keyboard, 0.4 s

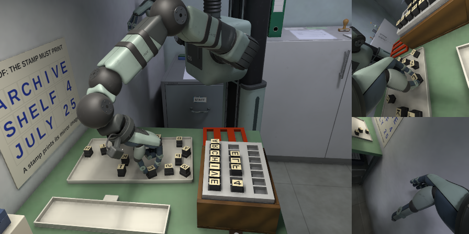R -136 175 1070, 0 100 0, -93 0 -36, 81, tips 13 -10 103, 18 89 104, 3 90 105, -11 90 102. L -80 396 492, -1 100 0, -85 -1 -52, 6, tips 13 -26 104, 13 -52 106, 6 -37 59, -8 -34 53. Base. Camera 425, -2 47 88, 100 5 0

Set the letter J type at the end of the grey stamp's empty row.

L> d12 r49 s1 e2 x6 middle 0 0 -2 ring 0 0 -2
